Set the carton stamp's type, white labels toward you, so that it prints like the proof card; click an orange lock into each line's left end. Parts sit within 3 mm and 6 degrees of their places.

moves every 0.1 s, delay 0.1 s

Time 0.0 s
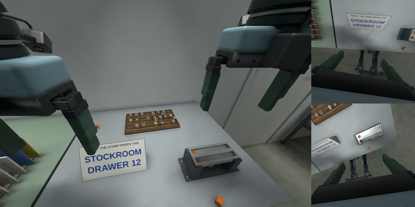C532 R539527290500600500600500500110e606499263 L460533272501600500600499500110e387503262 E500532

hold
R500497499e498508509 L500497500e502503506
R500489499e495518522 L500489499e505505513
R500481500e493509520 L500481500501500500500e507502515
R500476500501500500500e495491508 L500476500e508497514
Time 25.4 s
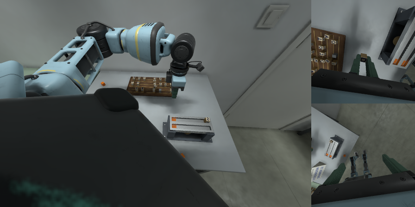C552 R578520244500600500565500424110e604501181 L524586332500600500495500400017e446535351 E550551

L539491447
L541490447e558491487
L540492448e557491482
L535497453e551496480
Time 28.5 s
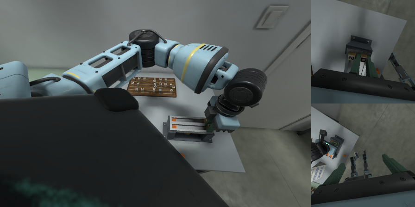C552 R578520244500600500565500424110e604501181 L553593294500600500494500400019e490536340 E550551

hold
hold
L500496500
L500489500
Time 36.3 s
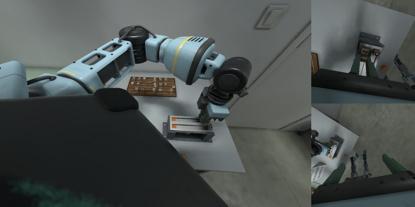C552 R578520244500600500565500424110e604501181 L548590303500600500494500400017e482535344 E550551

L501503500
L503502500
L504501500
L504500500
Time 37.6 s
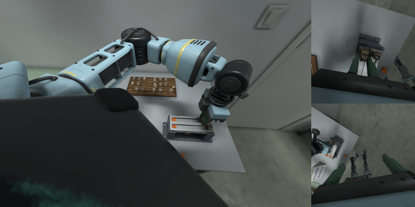C552 R578520244500600500565500424110e604501181 L549592303500600500494500400022e483536343 E550551

L500490500
L497484503
L491481509
L481484520
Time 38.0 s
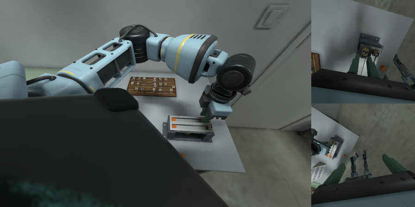C552 R578520244500600500565500424110e603501181 L548587304500600500494500400022e482534344 E550551

L469492532e460495514
L459500541e448499515
L455505545e441503513
L454508547e441506508
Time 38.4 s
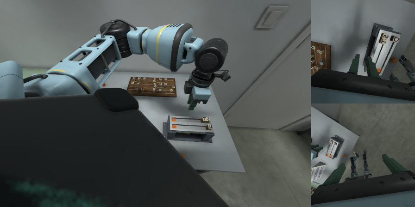C552 R578520244500600500565500424110e604501181 L534585319500600500494500400022e466532349 E550551

L454508547e442505503
L454508547
L454508547
L455507547
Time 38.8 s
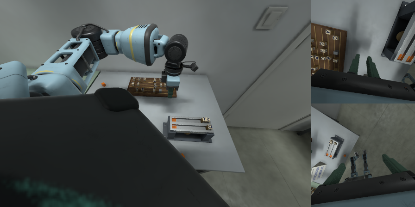C552 R578521244500600500565500424110e604501181 L514589339500600500494500400022e440536351 E550551

L454507548
L455507547
L455507547
L455507548501501500500
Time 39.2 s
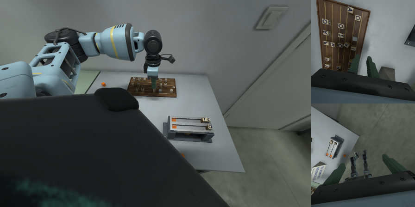C552 R578521244500600500565500424110e604501181 L494592360500600500494500400022e420538347 E550551

L454508548
L454508548
L456508547
L461509541
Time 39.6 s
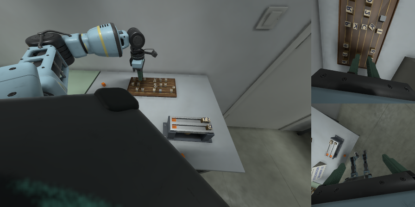C552 R578521244500600500565500424110e604501181 L474596381500600500493500400022e408538342 E550551

L469511533
L479512523
L488512513
L494511506
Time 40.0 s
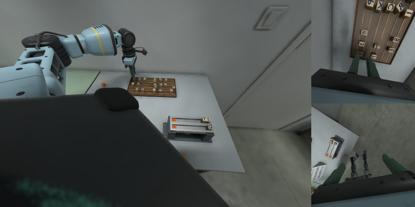C552 R578521244500600500565500424110e604501181 L462600393500600500493500400022e406539340 E550551

L498509503500500500500
L500505501
hold
hold
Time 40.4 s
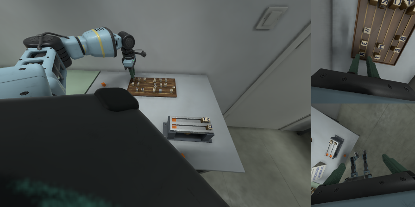C552 R578521244500600500565500424110e604501181 L461604394500600500493500400022e406540340 E550551

hold
L500500500
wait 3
L500508502500500500504
L500516504
L500520503
L500517501
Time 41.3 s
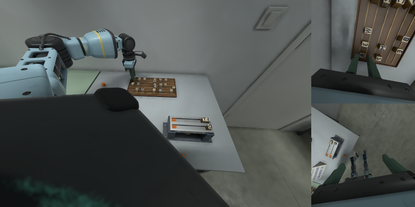C552 R578521244500600500565500424110e604501181 L461607395500600500493500400026e407540341 E550551

L500511500
hold
hold
hold
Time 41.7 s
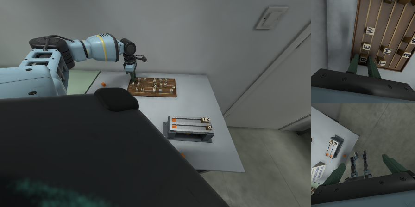C552 R578521244500600500565500424110e604501181 L461612396500600500493500400026e408541341 E550551

L500500500500500500474
hold
hold
hold
L500496500
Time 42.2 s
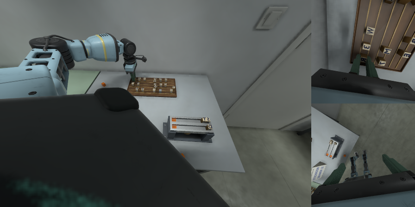C552 R578521244500600500565500424110e604501181 L461612396500600500493500400017e408541341 E550551

L500490500
L501482499
L502474498
L509472489
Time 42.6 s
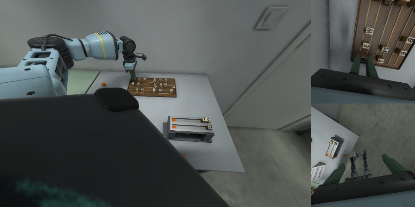C552 R578521244500600500565500424110e604501181 L461608395500600500493500400017e407541341 E550551

L521475475
L533481462
L540486454
L543489450
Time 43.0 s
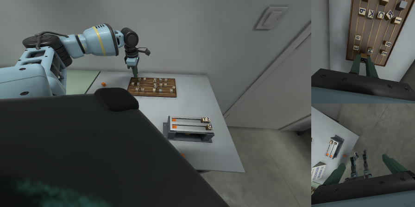C552 R578521244500600500565500424110e604501181 L470597386500600501493501400017e406539341 E550551

L544491449499499500500e519499510
L544491449e522498511
L543490449
L543491450
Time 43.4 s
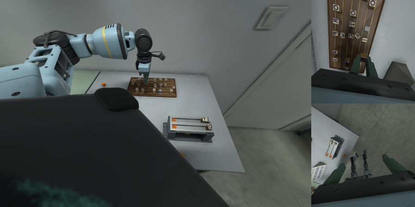C552 R578521244500600500565500424110e604501181 L488593364500600500494500400017e413539344 E550551

L543491450
L543491451e545499512
L543491450e550497510
L543491451e553497507
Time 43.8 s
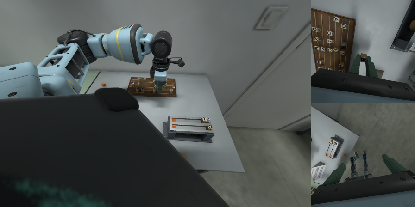C552 R578521244500600500565500424110e604501181 L507588342500600500494500400017e430539350 E550551

L543491451500500500500e558497503
L543491451e562496498
L543491450e561496494
L543492451e562496488
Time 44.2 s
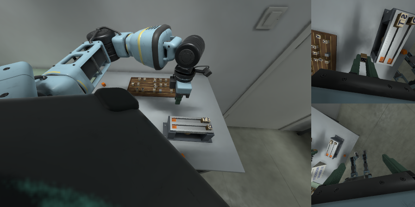C552 R578521244500600500565500424110e604501181 L526585321500600500494500400017e455538351 E550551

L542494453e560496483
L537500458e551498482
L529508468
L518513480500499499500
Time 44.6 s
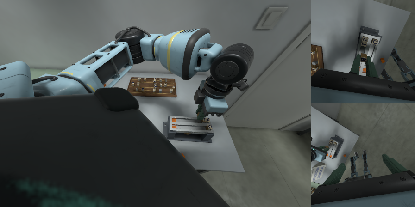C552 R578521244500600500565500424110e604501181 L544583301499600500494500400017e481536345 E550551

L507515491
L501513498
L500510500
L500506500
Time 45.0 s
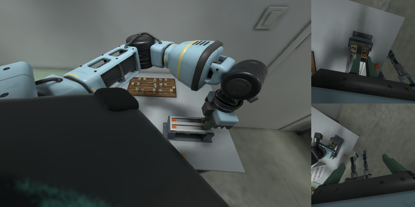C552 R578521244500600500565500424110e604501181 L549588295500600500495500400017e487539342 E550551

hold
hold
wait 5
L500500501
L500501501
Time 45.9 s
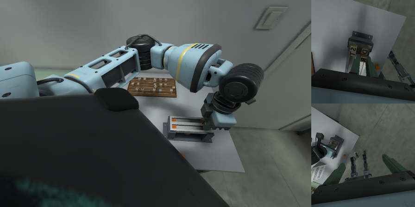C552 R578521244500600500565500424110e604501181 L549590295500600500495500400017e487540342 E550551

L500503500500501500500
L500505500
L500506500
L501505500
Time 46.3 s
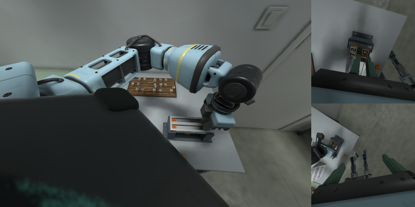C552 R578521244500600500565500424110e604501181 L549591295500600500494500400017e487541342 E550551

L501505500
L502507500
hold
hold
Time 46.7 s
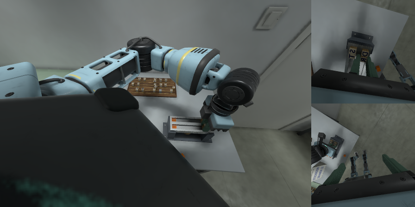C552 R578521244500600500565500424110e604501181 L549593295500600500494500400017e487542341 E550551

L500500500
hold
hold
L500500500500500500510
L500500500500500500505
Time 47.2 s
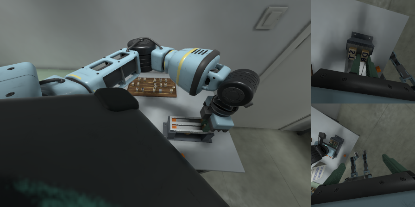C552 R578521244500600500565500424110e604501181 L549594295500600500494500400017e487542341 E550551

hold
hold
L500497501
L500490501
